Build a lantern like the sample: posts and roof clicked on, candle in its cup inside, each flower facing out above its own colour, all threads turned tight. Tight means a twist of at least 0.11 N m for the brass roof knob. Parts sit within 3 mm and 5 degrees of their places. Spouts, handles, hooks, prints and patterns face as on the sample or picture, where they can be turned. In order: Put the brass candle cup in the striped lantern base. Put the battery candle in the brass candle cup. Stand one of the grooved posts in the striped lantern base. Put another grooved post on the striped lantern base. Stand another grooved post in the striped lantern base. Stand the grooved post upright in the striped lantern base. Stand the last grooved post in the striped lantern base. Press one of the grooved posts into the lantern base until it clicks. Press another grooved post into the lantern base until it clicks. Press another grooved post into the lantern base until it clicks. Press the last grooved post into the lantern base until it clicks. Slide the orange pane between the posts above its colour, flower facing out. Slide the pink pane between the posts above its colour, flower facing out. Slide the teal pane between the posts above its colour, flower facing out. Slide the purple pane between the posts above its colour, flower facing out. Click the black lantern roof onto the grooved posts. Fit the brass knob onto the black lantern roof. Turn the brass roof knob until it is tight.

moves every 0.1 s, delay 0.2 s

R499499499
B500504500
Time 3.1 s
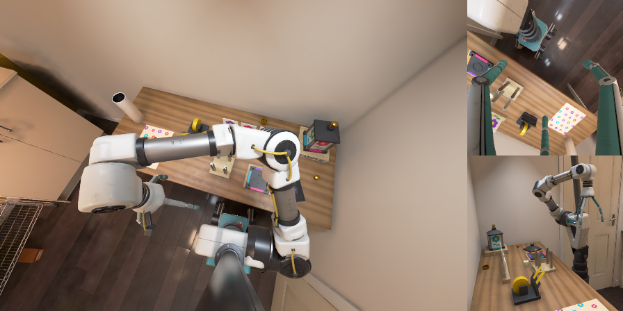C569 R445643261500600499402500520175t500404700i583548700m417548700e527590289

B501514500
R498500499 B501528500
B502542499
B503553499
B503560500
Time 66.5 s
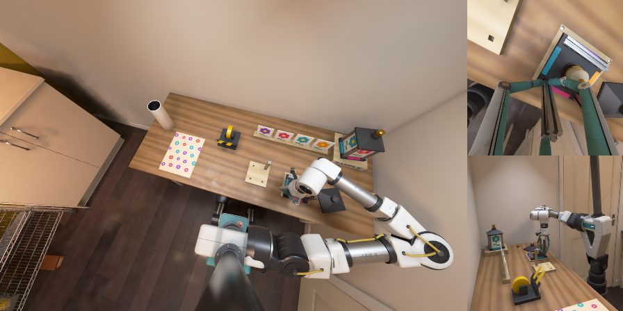C569 R573711276505600499595495470013t500490699i512507699m488508699e641636225

R497500499
R497501499
R497502499
R498503499
R498504499
R498505499
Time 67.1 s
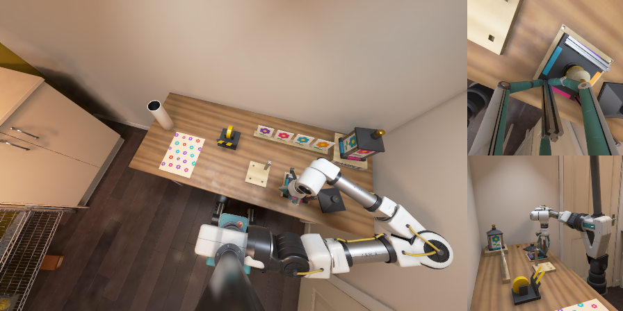C569 R573711276505600499595495470013t500490698i512507699m488508699e641636226

R498505499
R499505499
R499505499
R499505499
hold
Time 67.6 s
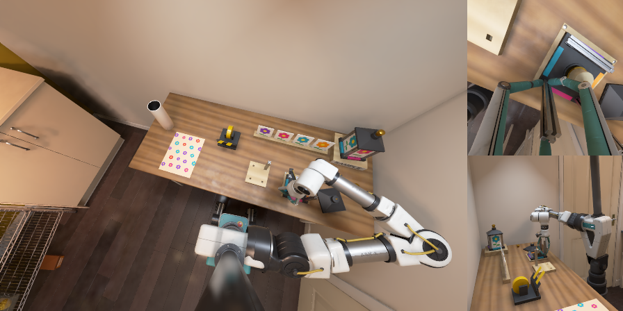C569 R573714276505600499595495470013t500490698i512507699m488508699e641637226

R499499499
R499498499
Ri485496495
hold
hold
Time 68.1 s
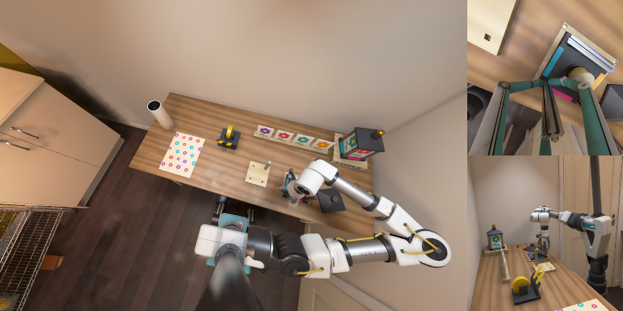C569 R573714276505600499595495470013t500490698i512507699m488508698e641637226

hold
Rt500502500i487497496m511498497
Rt500501500i495499499m505499499
Rt500499500i501500500m499500500
Ri501501500m499501500
Rt500498500i501501500m498501500
Rt500497500i501502500m498501500
Rt500495500i503503500m496502500
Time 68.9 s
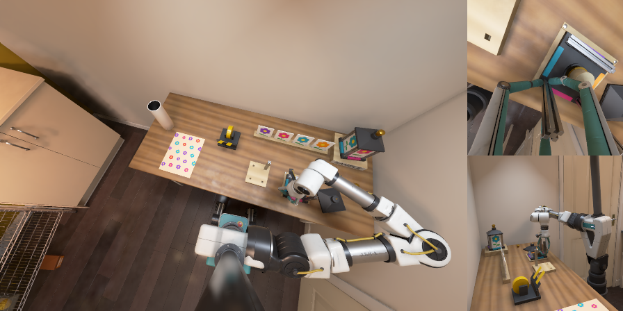C569 R573714276505600499595495470016t500488699i514507699m486508699e641637226

Rt500492500i505504500m495503500
Rt500493501
Rt500495501i503501500
Rm499500501
R498488499t500499500
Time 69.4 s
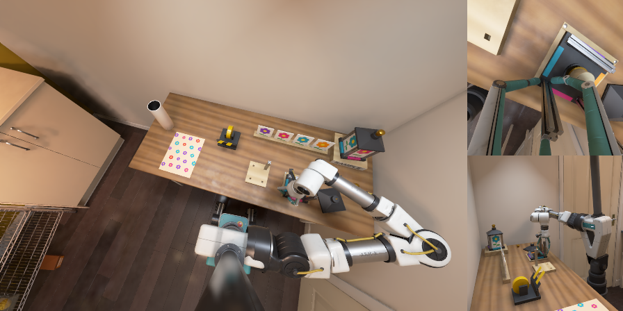C569 R573714276505600499595495470031t500479699i519511700m481511699e641637226

R498475499
R498457500
R498444500
R499435500e496482496
R498432499e495479498
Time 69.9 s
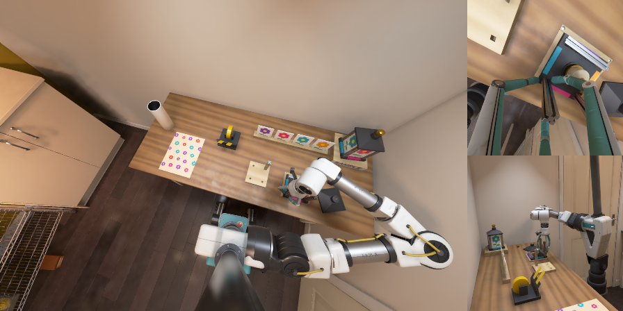C569 R573706276505600499595495470032t500478699i519511700m480511700e641634226

R496434503e493475503
R491440508e492473510
R482456522e487468524
R471473537500499501500e482465537
R464487548500499502500
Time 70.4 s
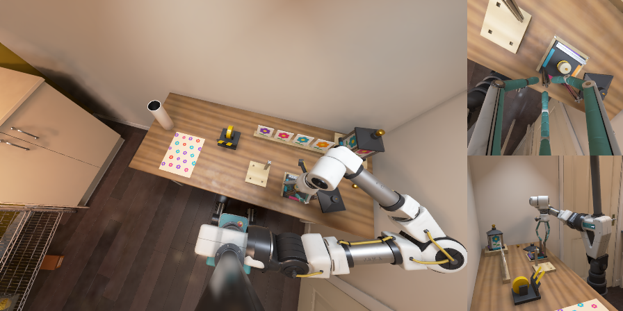C568 R571680278505600499595495470032t500478699i520511700m480511700e637623230

R460494553
R459497554501500503500
R459499554
R462505551501500503500e473486544
R466513545e476493540
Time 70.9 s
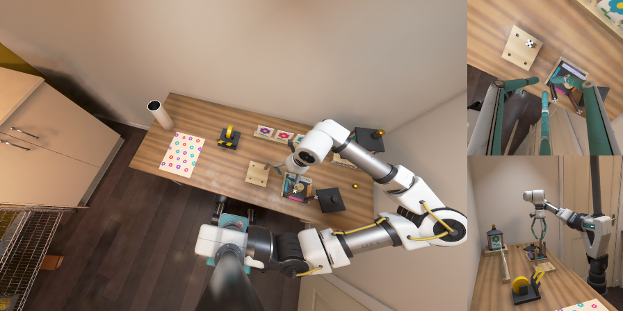C569 R557675298503600499595497470032t500478699i520511700m480511700e627610251

R476530531e487504529
R487548516e497515520
R495560505
R498565500
R499562498
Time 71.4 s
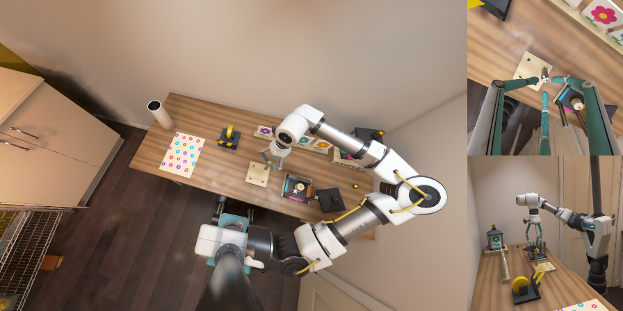C569 R547686312501600499596499470032t500478699i520511700m480511700e621610264

R499557498e504522510
R499546499e504519508
R498536499e502515507
R498522499
R499511499501500500500
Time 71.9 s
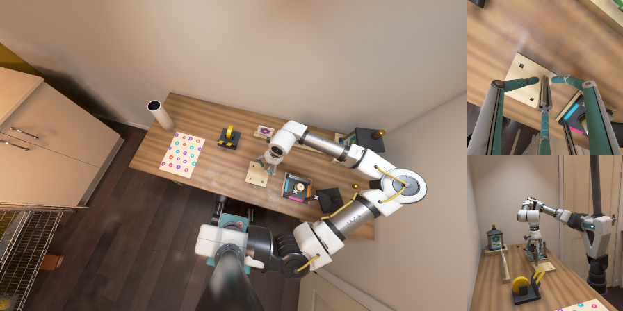C569 R547710313501600499596499470032t500478699i520511700m480511700e621619269

R499503499
hold
hold
hold
Rt500504500i496498500m505498500
